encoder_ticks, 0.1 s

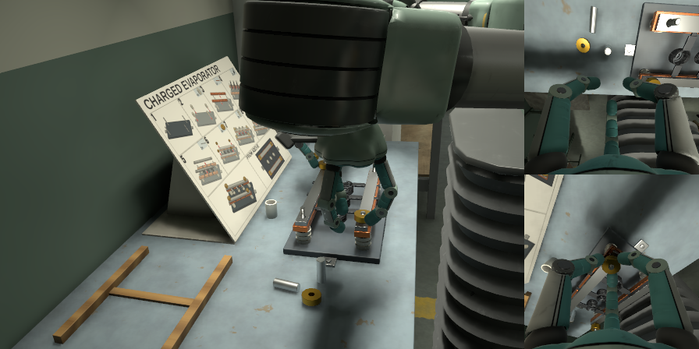R joints 93 37 -96 115 -122 102 40, 442 -145 926, 0 0 -100, -99 -12 0, 25, tips 0 -21 146, 19 8 146, -17 11 146. L joints 102 39 -99 134 -114 99 6, 352 146 965, 0 -1 -100, 54 -84 0, 39, tips 0 27 146, 24 -14 147, -24 -13 146. Torso joints 351. Base. Camera 272 738 1289, 31 -87 -39, -95 -30 -8
3109,2463,952,3357,665,3212,2498,25,0,-21,146,19,8,146,-17,11,146,3214,2496,922,3576,749,3173,2117,39,0,27,146,24,-14,147,-24,-13,146,351,0,0,2048

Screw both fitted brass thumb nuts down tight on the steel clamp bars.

3121,2465,957,3358,674,3221,2496,30,0,-23,146,21,11,146,-20,12,146,3224,2568,872,3513,738,3159,1945,39,0,27,146,24,-14,147,-24,-13,146,351,0,0,2048
